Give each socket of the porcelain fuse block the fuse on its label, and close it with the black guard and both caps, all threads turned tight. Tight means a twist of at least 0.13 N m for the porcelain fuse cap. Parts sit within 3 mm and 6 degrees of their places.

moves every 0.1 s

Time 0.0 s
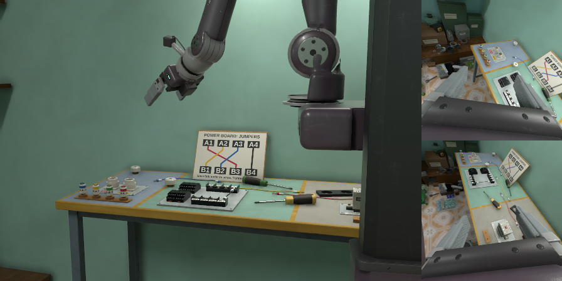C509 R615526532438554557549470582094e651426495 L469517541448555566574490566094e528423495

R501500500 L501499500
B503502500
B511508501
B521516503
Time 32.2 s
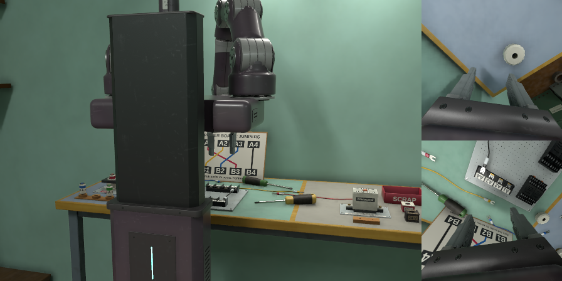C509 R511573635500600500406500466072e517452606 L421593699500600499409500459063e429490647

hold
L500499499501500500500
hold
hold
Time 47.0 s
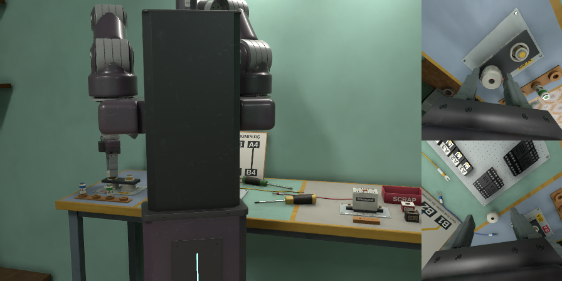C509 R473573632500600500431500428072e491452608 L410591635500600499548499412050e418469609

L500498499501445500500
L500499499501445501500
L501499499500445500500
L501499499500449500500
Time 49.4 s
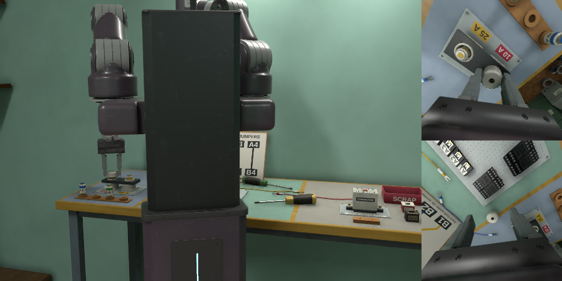C509 R473573632500600500431500428072e491452608 L410591635500600500401500487040e418470609

L501499499499554500500
L501499499499555500500
L501499500500555500500
L501499500500555500500
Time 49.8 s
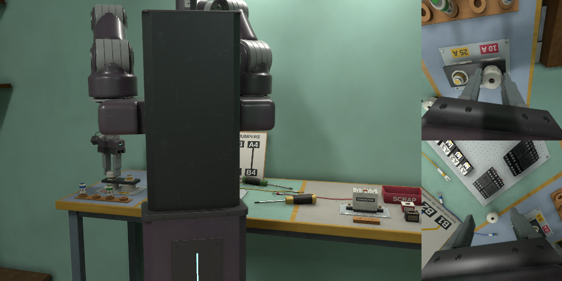C509 R473573632500600500431500428072e491452608 L410592635500600500424500564040e418470609

L501499499499555500500
L501499499499555500500
L501499499499555500500
L501499499499555500500
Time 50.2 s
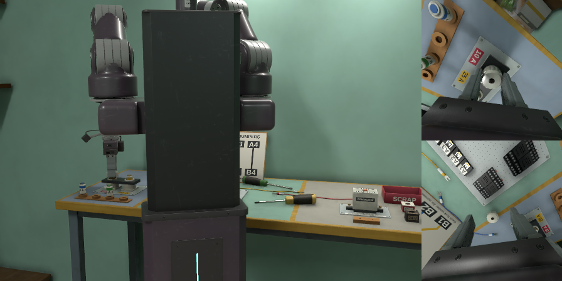C509 R473573632500600500431500428072e491452608 L410592635500600500496500600040e418470609

L501499499499555500500
L501499499499555500500
L501499499499554500500
L501499499499551500500
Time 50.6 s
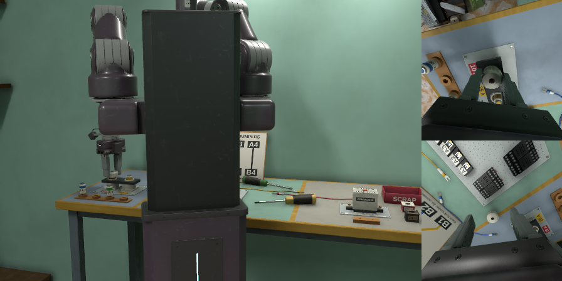C509 R473573632500600500431500428072e491452608 L410592635500600500571500570040e417470609

L501499499499532501500
L501499499500511501500
hold
hold
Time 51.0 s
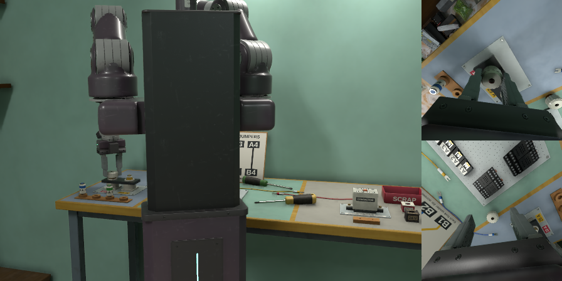C509 R473573632500600500431500428072e491452608 L410592635500600500588500547040e417470609

L501499499500477501510
L501499499499454501509
L501499499499445501500
L501499499500445501500
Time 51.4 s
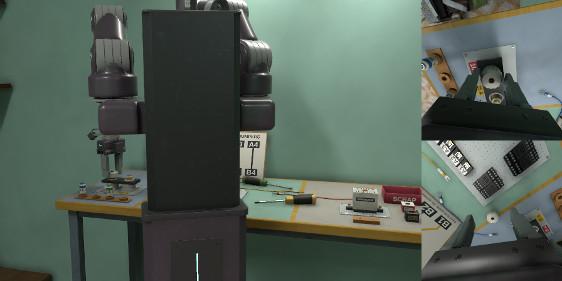C509 R473573632500600500431500428072e491452608 L410592635500600499551501586049e418470609

L500498499501445500500
L500499499500445500500
L501499499500445500500
L501499500500445501500
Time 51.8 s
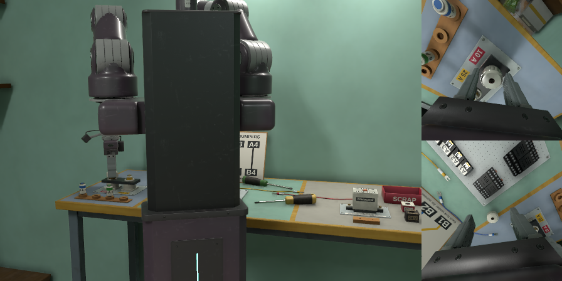C509 R473573632500600500431500428072e491452608 L410592635500600499470501595049e418470609

L501499499500445500500
L501499499500445500500
L501499499500446500500
L501499499500446500500
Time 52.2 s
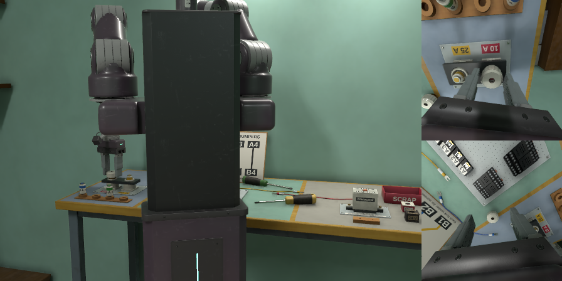C509 R473573632500600500431500428072e491452608 L410592635500600499409500542049e418470609

L500499499500445500500
L500499499500445500500
L501499499500445501500
L501499499500445501500
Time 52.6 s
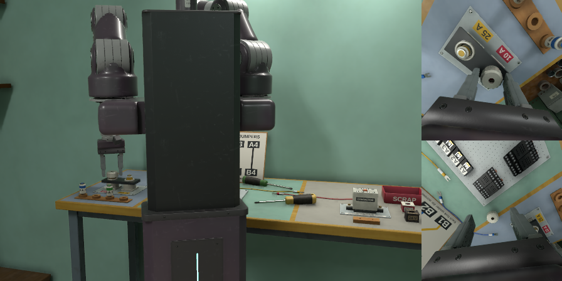C509 R473573632500600500431500428072e491452608 L410592635500600499408499461049e418470609

L501499500500445500500
L501499500501445500500
L501499499501445500500
L501499499500445500500
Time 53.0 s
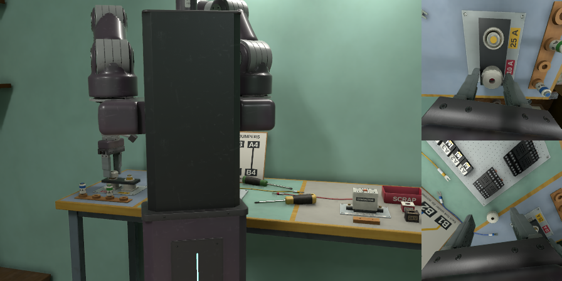C509 R473573632500600500431500428072e491452608 L410592635500600499468499405049e418470609

L500499499500446500500
L501499499500446500500
L501499499500445500500
L501499500500445501500
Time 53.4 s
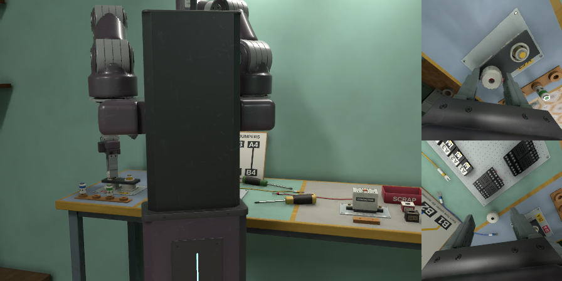C509 R473573632500600500431500428072e491452608 L410592635500600499548499412049e418470609

L501499500500445501500
L501499499501446501500
L500499499501445500500
L500499499500449500500
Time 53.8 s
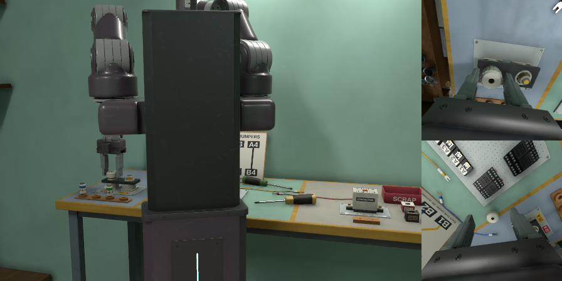C509 R473573632500600500431499428072e491452608 L410592635500600499597500477049e418470609

L501499499500468500500
hold
hold
hold
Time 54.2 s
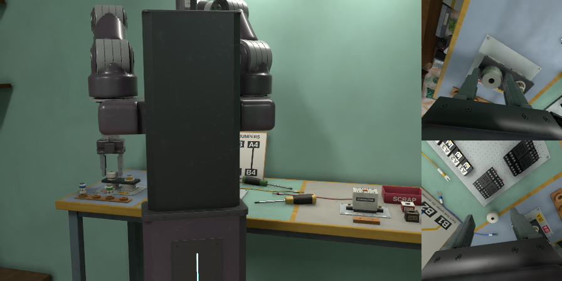C509 R473573632500600500431500428072e491452608 L410592635500600499600500505049e418470609

L500499499500523500487
L500499499500546500500
L501499499500555500500
L501499499500555500500
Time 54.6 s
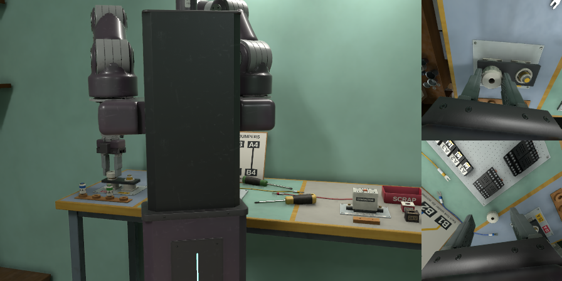C509 R473573632500600500431500428072e491452608 L410592635500600499588499452041e418470609

L501499499500555500495
L501499499500555500500
L501499499500555500500
L501499499500555500500
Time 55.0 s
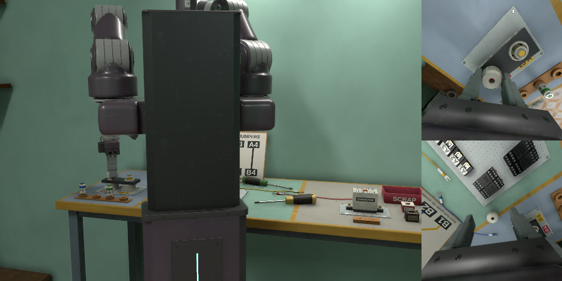C509 R473573632500600500431500428072e491452608 L410592635500600499523499403041e418470609

L501499499500555500500
L501499499500555500500
L501499499500555500500
L501499499500555500500
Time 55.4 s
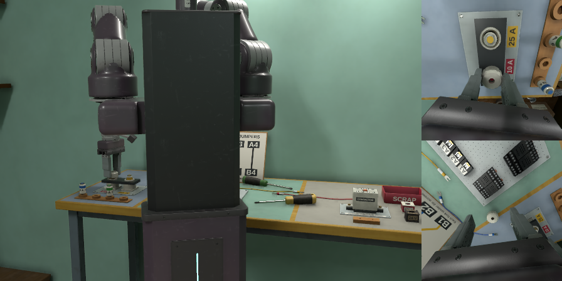C509 R473573632500600500431500428072e491452608 L410592635500600500443499418041e418470609

L501499499500554500500
L501499499499554500500
L501499499499555500500
L501499499500555500500
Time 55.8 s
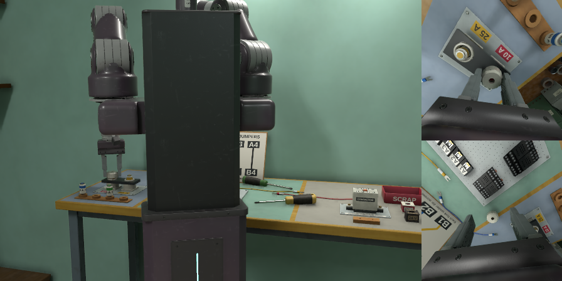C509 R473573632500600500431500428072e491452608 L410592635500600499401500486041e418470609

L501499499500555500500
L501499499499555500500
L501499499500555500500
L501499499500555500500
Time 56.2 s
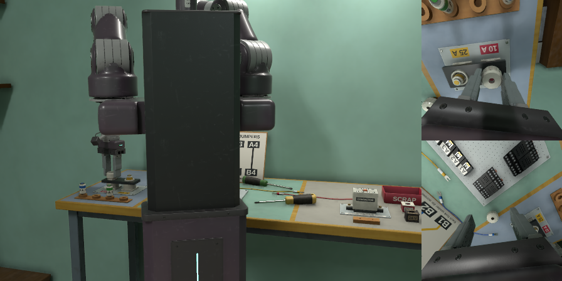C509 R473573632500600500431500428072e491452608 L410592635500600500423500564041e418470609

Re500501502 L501499499499555500500e501502497
L501499499499555500500
L501499499500555500500
L501499499499555500500
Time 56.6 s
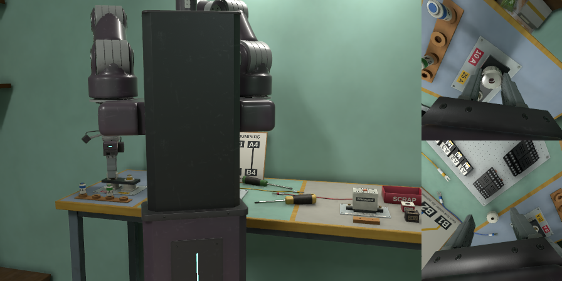C509 R473573632500600500431500428072e491452608 L410592635500600500496500600041e418470609

L501499499499555500500
L501499499499555500500
L501499499499555500500
L501499499499551500500
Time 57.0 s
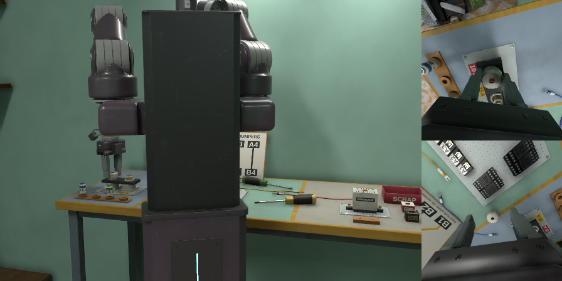C509 R473573632500600500431500428072e491452608 L410593635500600500571500570041e418470609

L501498499500532500500
hold
hold
hold
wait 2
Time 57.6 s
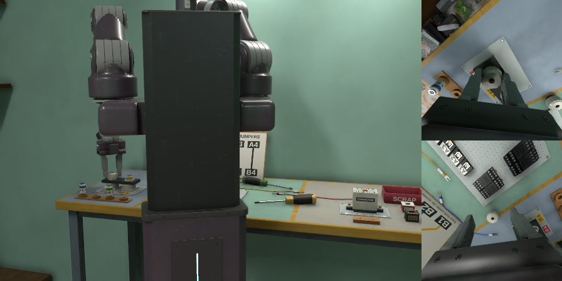C509 R473573632500600500431500428072e491452608 L410593635500600500588500547041e418470609

hold
hold
L501497499500478500510
L501497499500455500509
L501498499500446500500
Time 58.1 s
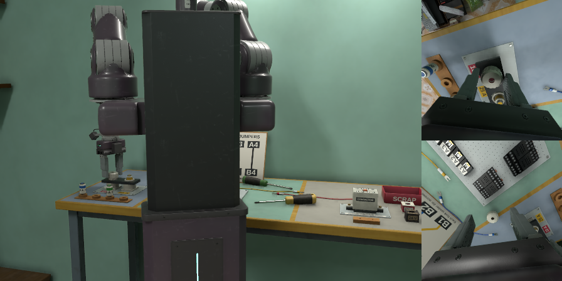C509 R473573632500600500431500428072e491452608 L410592635500600500560500580050e418470609

L501499499499446500500
L501499500499446500500
L501499499500446501500
L500499499500446501500
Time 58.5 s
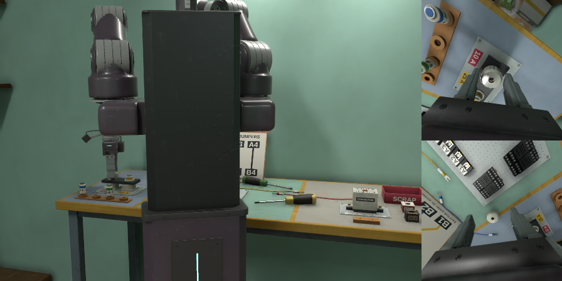C509 R473573632500600500431500428072e491452608 L410592635500600499482501598050e418470609

L501499499500446500500
L501499499500446500500
L501499499500446500500
L500499499500446500500
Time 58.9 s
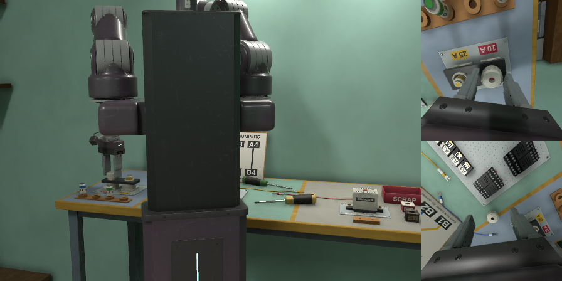C509 R473573632500600500431500428072e491452608 L410592635500600499416501554050e418470609

L500499499500446500500
L501499499500446501500
L501499499500446501500
L501499499500446500500
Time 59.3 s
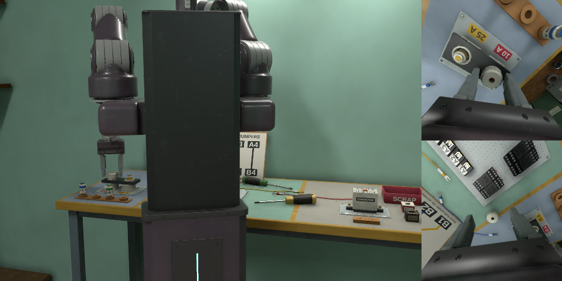C509 R473573632500600500431500428072e491452608 L410592635500600499403499475050e418470609

L501499499501446500500
L501499499501446500500
L501499500500446500500
L500499500500446500500
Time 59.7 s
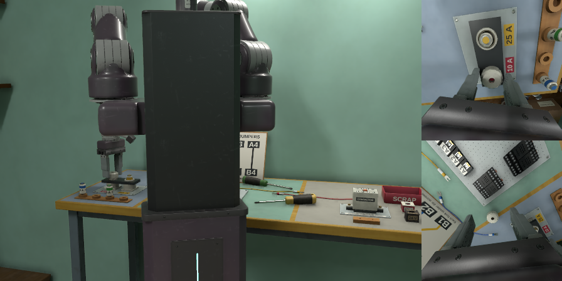C509 R473573632500600500431500428072e491452608 L410592635500600499453499412050e418470609

L501499499500446500500
L501499499500446500500
L501499499500453500487
L501499499500490500500
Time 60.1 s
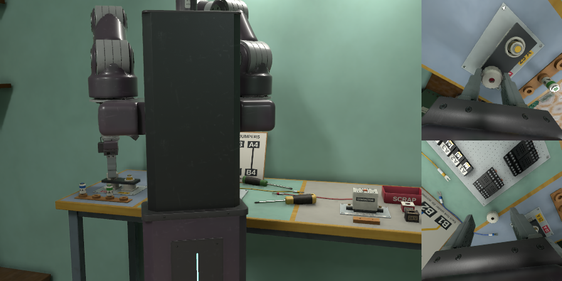C509 R473573632500600500431500428072e491452608 L410592635500600499520499402041e418470609

L501499499500530500500
L501499499500547500500
L501499499500550500495
L501499499500551500500
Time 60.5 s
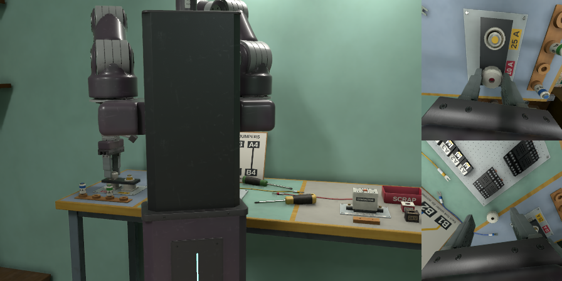C509 R473573632500600500431500428072e491452608 L410592635500600499453499412040e418470609

L501499499500551500500
L501499499500551500500
L501499499500550500500
L501499499500550500500
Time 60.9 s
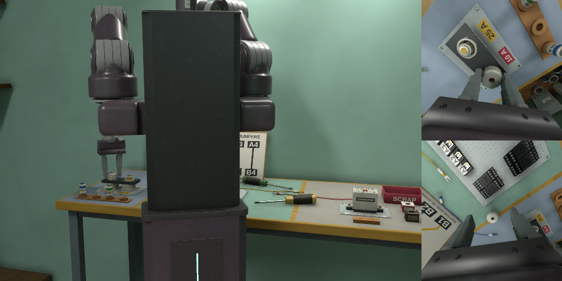C509 R473573632500600500431500428072e491452608 L410592635500600499405499469040e418470609

L501499499500550500500
L501499499500551500500
L501499499500551500500
L501499499499550500500
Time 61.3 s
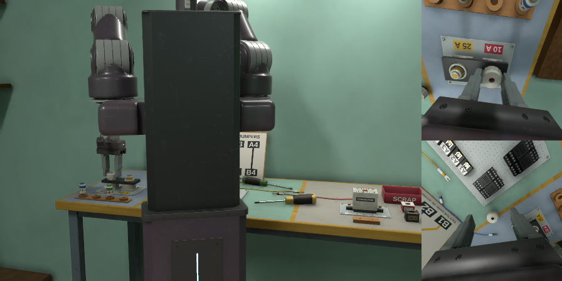C509 R473573632500600500431500428072e491452608 L410592635500600500410500544040e418470609

L501499499499550500500
L501499499499551499500
L501499499499551500500
L501499499499550500500
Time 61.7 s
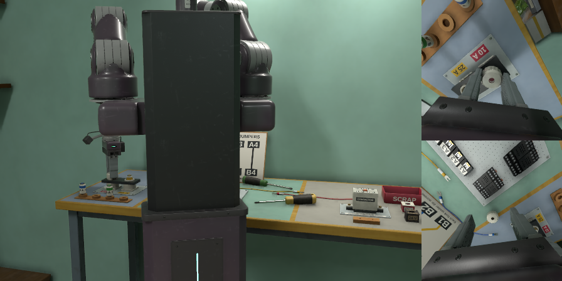C509 R473573632500600500431500428072e491452608 L410593635499600500466500594040e418470609

L501499499499550499500
L501499499499551500500
L501499499499551500500
L501499499499550500500
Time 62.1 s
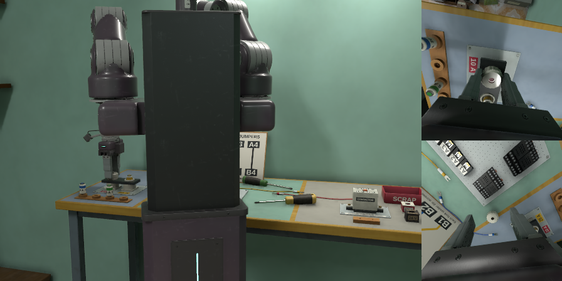C509 R473573632500600500431500428072e491452608 L410593635500600500541500591040e417470610

L501499499499547500500
L501499499499530500500
hold
hold
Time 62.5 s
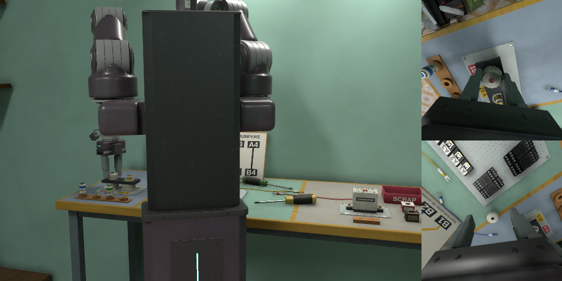C509 R473573632500600500431500428072e491452608 L410593635500600499569500573041e417470610

L501499499500503501500
hold
L501499499500502500500
hold
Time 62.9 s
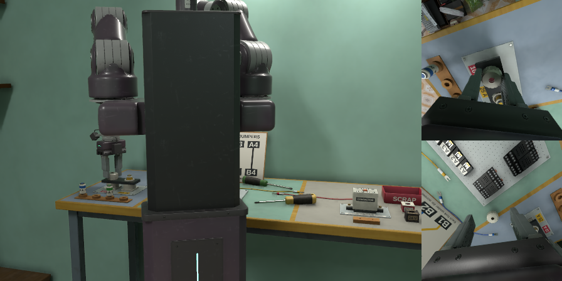C509 R473573632500600500431500428072e491452608 L410593635500600499570501572041e418470610

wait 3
L501500499
hold
hold
L500500499500501500514
hold
hold
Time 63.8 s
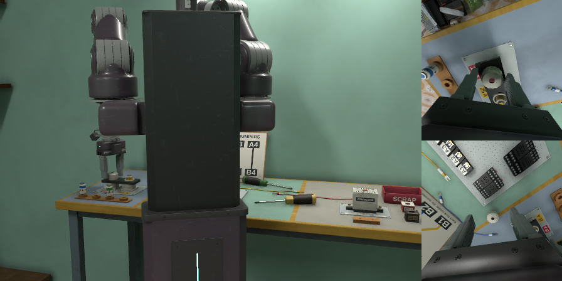C509 R473573632500600500431499428072e491452608 L410593635500600499570501572055e417471610

hold
R498503502500493500491 L501492499
R494510508500480500500 L501480499500499500500
R491514512500469500500 L494472495500496500500
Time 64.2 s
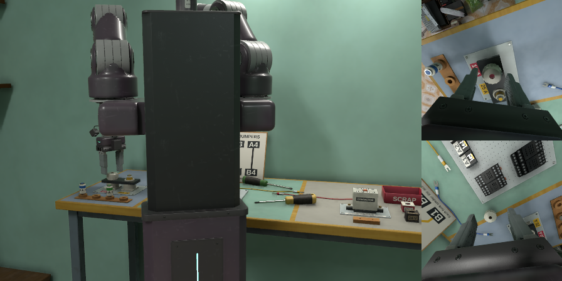C509 R471576634500600499447499416063e490454610 L410587635500600499569501572055e418467609

R490514512501461500500 L482470486500493500500
R491514510501457500500 L471474478500490500500
R492513509501455500500 L465481472500487500500
R492514510501456500500 L462487470500485500500
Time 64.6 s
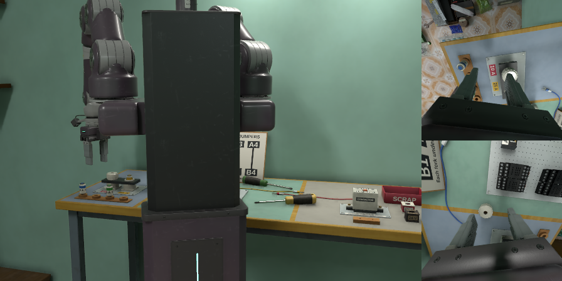C509 R467582639500600500509500400063e487462613 L397578625500600500556500583055e410457601

R491518511500458500500 L460491470499484500500
R492522511500466501500 L459493470499484501500
R494523508501479501500 L460494469499484501500
R497517504501489501500 L461494469499484501500
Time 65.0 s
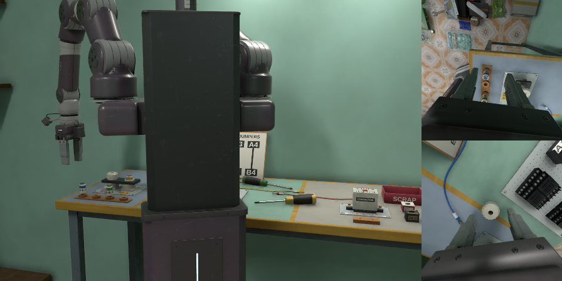C509 R463592644500600500550499413063e484473616 L379575612500600500535500594055e398453592

R499507501 L461493469500484500500
L465494473500486501500
L473495479499489501500
L483497486499493501500
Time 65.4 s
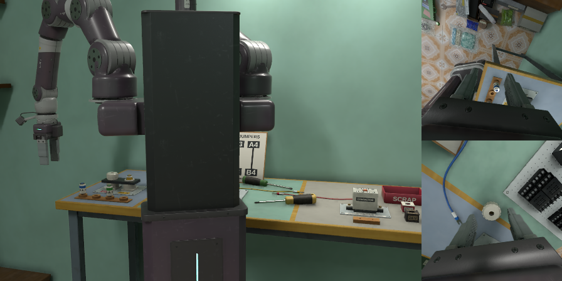C509 R463593644500600500552500414063e484475616 L365573602500600500517500599055e389452583

hold
hold
L501499499
L501499499500500500500
